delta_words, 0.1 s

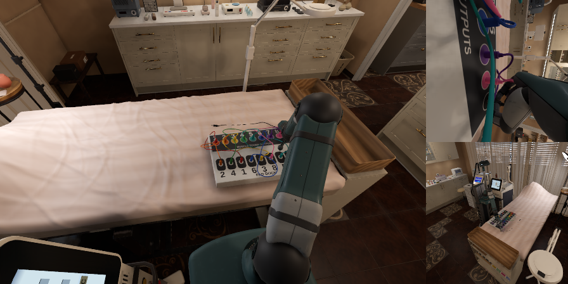R 419 732 710, 66 70 26, -36 -1 93, 0, tips 17 35 106, 19 56 109, 7 45 63. Base. Head -12 49. Camera 798, 0 75 66, 100 0 0

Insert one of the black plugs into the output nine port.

R right 1 tipaway 0 close 1t502512494i502489491m500499504 B500500500
